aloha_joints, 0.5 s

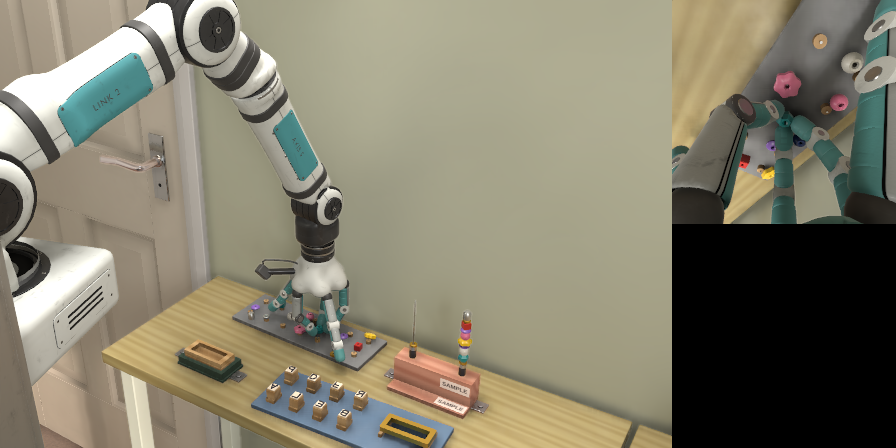R joints 27 61 90 0 29 9, 564 -250 28, 1 0 -100, 81 -59 1, 12, tips 0 -14 146, 101 -33 139, 9 12 146, -8 11 147, -105 -34 136. Torso joints 813. Base. Camera -585 -613 832, 86 25 -44, 28 -96 0
[0.463, 1.072, 1.563, 0.005, 0.498, 0.157, 0.08, 0.000, -0.014, 0.146, 0.101, -0.033, 0.139, 0.009, 0.012, 0.146, -0.008, 0.011, 0.147, -0.105, -0.034, 0.136, 0.813, 0.000, 0.000, 0.000]

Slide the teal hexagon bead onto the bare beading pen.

[0.515, 0.893, 1.638, 0.006, 0.608, 0.221, 0.00, 0.000, -0.009, 0.144, 0.105, -0.034, 0.137, 0.007, 0.009, 0.144, -0.005, 0.007, 0.144, -0.104, -0.033, 0.137, 0.813, 0.000, 0.000, 0.000]
